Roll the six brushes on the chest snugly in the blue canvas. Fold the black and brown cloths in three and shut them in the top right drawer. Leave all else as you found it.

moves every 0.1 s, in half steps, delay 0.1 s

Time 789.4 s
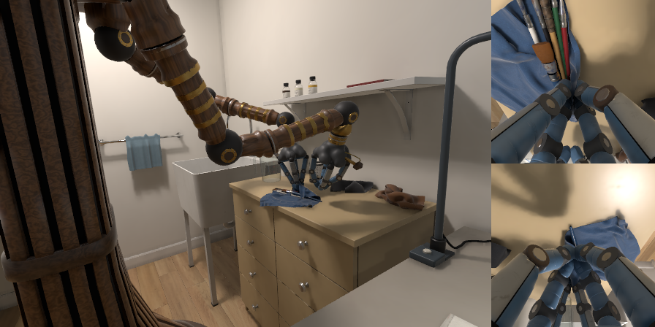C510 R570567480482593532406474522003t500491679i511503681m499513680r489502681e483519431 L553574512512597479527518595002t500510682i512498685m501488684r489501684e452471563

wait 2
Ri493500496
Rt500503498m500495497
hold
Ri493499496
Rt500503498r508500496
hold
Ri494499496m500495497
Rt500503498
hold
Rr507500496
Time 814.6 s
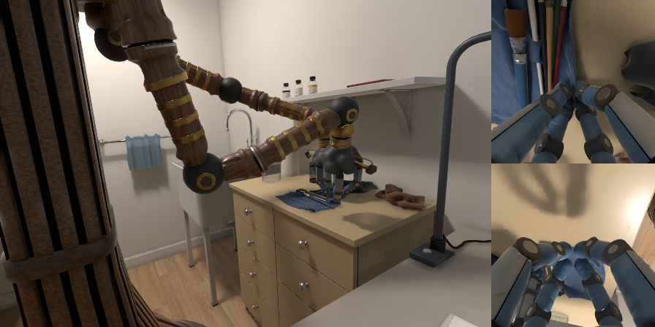C510 R572566448505595532404496528012t500484679i515500679m500516679r484500679e470532407 L581578495503600495526504596001t500510682i511498684m500489684r489501684e485469524

hold
hold
L496496501
hold
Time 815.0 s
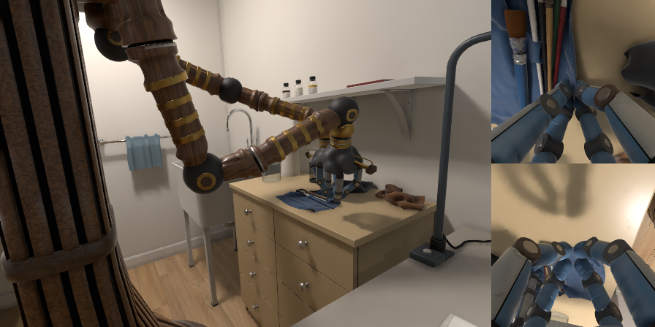C510 R572566448505595532404496528012t500484679i515500679m500516679r484500679e470532407 L581578495503600495526504596001t500510682i511498684m500489684r489501684e485469524

hold
hold
hold
hold
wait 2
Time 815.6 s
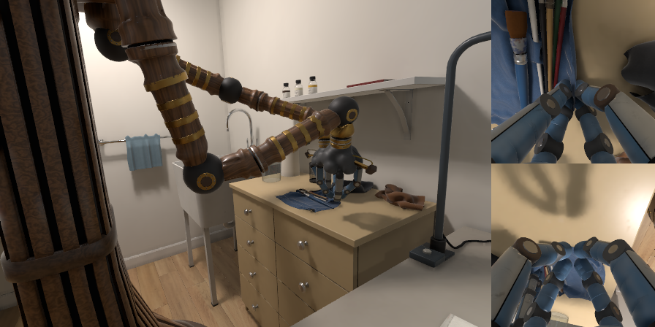C510 R572566448505595532404496528012t500484679i515500679m500516679r484500679e470532407 L581578495503600495526504596001t500510682i511498684m500489684r489501684e485469524

hold
L498496501
hold
hold
L496498501
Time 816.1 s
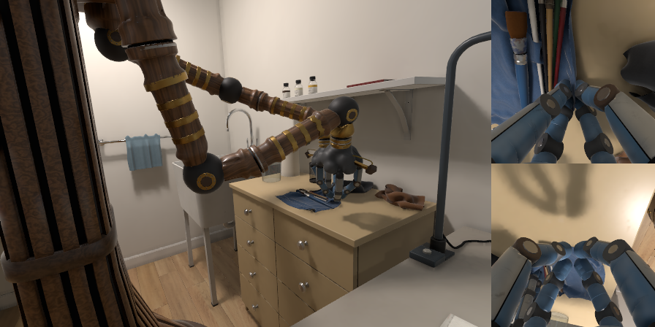C510 R572566448505595532404496528012t500484679i515500679m500516679r484500679e470532407 L581578495503600495526504596001t500510682i511498684m500489684r489501684e485469524

Le505496491
Lt500486492i478502489m500522489r522499489
Lt500494495i487502493m500512493r512499493
L500498500t500507498i504502497m500496497r496499497
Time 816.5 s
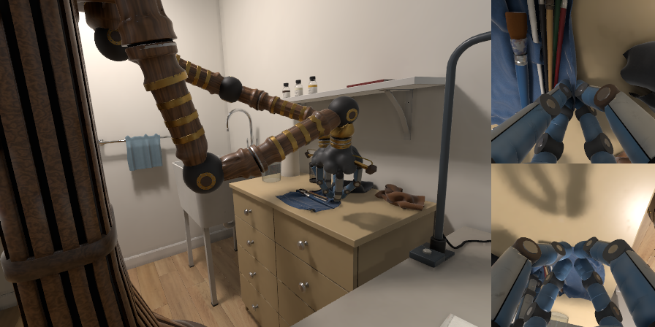C510 R572566448505595532404496528012t500484679i515500679m500516679r484500679e470532407 L581578495503600495526504596001t500511681i512499684m500490683r489503684e485468524

Lt500510498i511501495m499488496r488498495
L499496502t500516500i515500495m500484496r484497496
L501496504t500511499i513500496m500480497r486497496
Lt500504499i506500499m500492499r494499499
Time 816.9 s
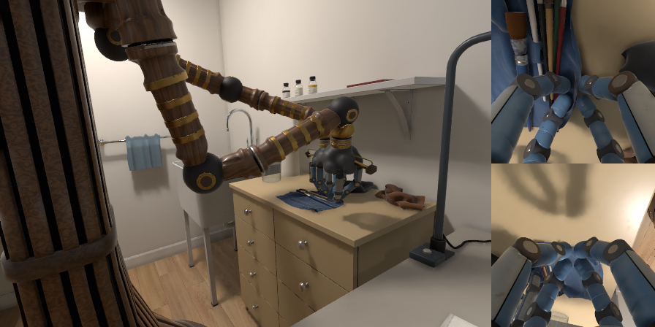C510 R572566448505595532404496528012t500484679i515500679m500516679r484500679e470532407 L582578496503600495526504596032t500526679i525500678m500474679r475500678e486468524

L500498500t500499499m500499499
Lt500498500i499500501m500503500r502500501
Lt500499500i501500501m500500501r499500501
Lt500497499i497500499m500503499r503500499
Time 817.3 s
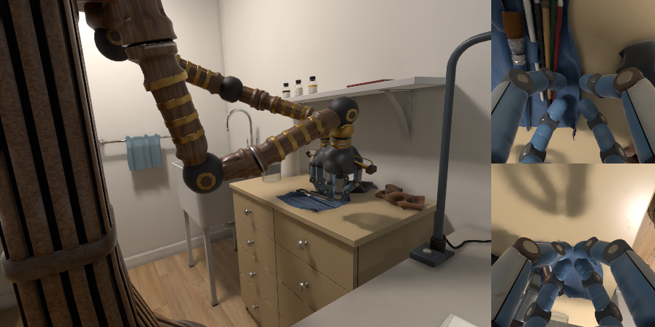C510 R572566448505595532404496528012t500484679i515500679m500516679r484500679e470532407 L582578496503600495526504596029t500524679i525500679m500475679r475500679e486468523

Lt500494497i491500496m500508496r508500496
Lt500492496i488500494m500512494r511500494
Li491500496m500509496r508500496
R496498501 L498494501t500498499i497500498m500503498r503500498
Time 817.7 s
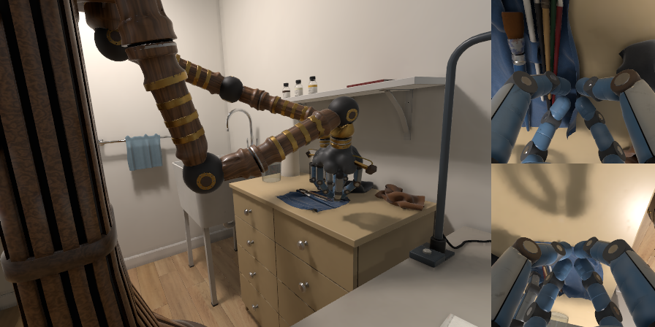C510 R572566448505595532404496528012t500484679i515500679m500516679r484500679e470532407 L582578496503600495526504596012t500517675i515500674m500485674r484500674e486468523

R494498505498500499500 L498486501t500505502i505500502m500495502r495500502
R493500510496500499500 L497478503t500511503i513500504m500487504r488500504
R492500514496500499500 L497472503t500512503i515500505m500486505r486500505
R489498516494500498500 L496468505
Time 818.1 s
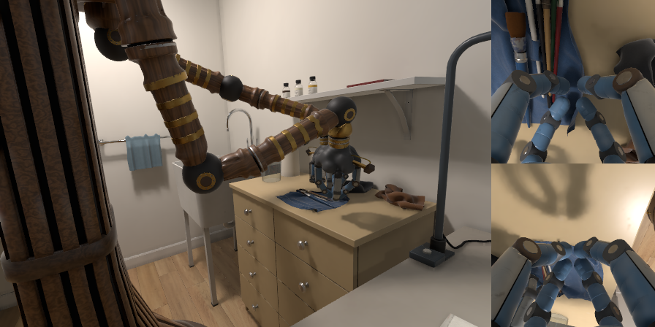C510 R571566450505595530404497528012t500484679i515500679m500516679r484500679e470532407 L582574496503600495526504596031t500526678i524500677m500475677r475500677e485466525

R487498517492500500500e498496520 L494470507t500504501
R486500519492498500500 L490474512504500501500
R485502523492498500500 L486478521508500500500
R485504523492500500500 L479480529509500498500e494480527
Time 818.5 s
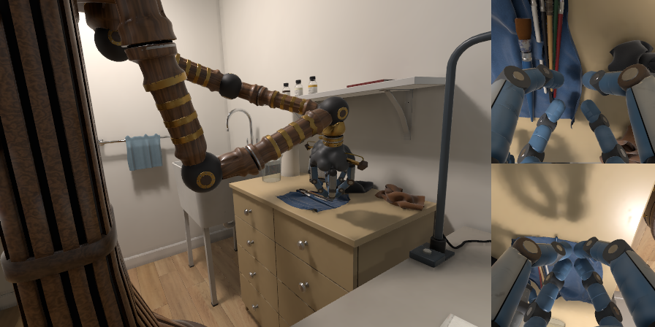C510 R569567454506597525404499527012t500484679i515500679m500516679r484500679e469532410 L581569499503600499526501597039t500530679i530500679m500471679r470500679e484463530

R484504525492500500500 L474484538511500499500
R485504523492500500500 L472488544510500501500
R487504521491498502500 L473492542508500500500
R487504521491498502500 L474496540506500500500
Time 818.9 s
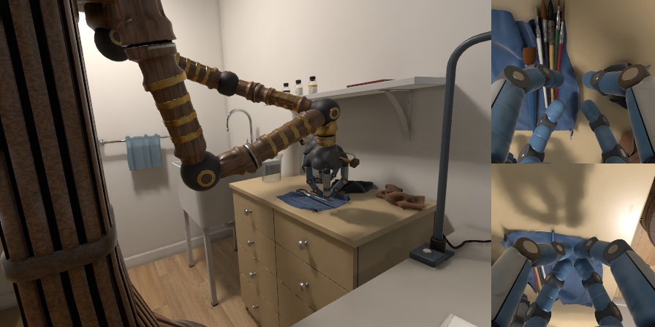C510 R566568459505598519404500527012t500484679i515500679m500516679r484500679e468531412 L575566508504600506526493596039t500530679i530500679m500471679r470500679e481459539

R487506521492500500500 L476500539
R485508523492500500500 L477502537
R486508521492500500500 L477504535e486500521
R487508521492500500500 L477506537e488498519
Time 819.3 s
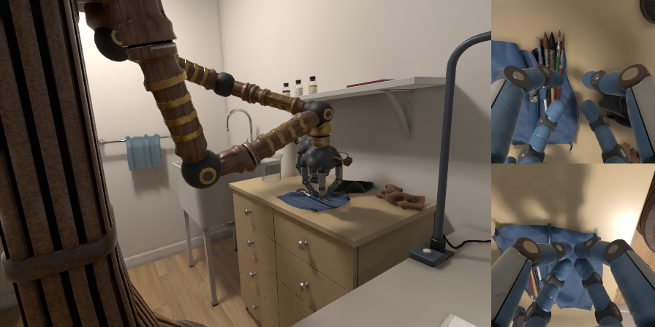C510 R563570464505599511404502527012t500484679i515500679m500516679r484500679e468530414 L570567518504600507526492596039t500530679i530500679m500471679r470500679e476459546

R487510521492500500500 L479508537
R486512519494500500500 L479510537
R487512517494500500500 L479512536
R490510514494500500500 L481514530
